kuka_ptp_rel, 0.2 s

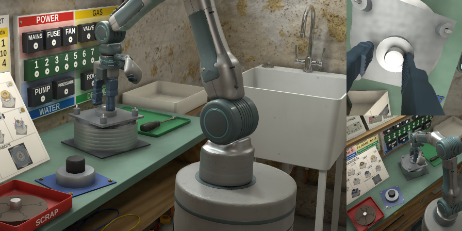R joints 20 17 109 0 53 -88, 488 -167 138, 0 0 -100, -93 38 0, 55. Torso joints 75. Base. Camera -357 1470 632, 34 -90 -27, -93 -36 4

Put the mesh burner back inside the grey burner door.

PTP_REL {A1 -0.03, A2 -0.73, A3 0.23, A4 0.00, A5 0.49, A6 0.03}
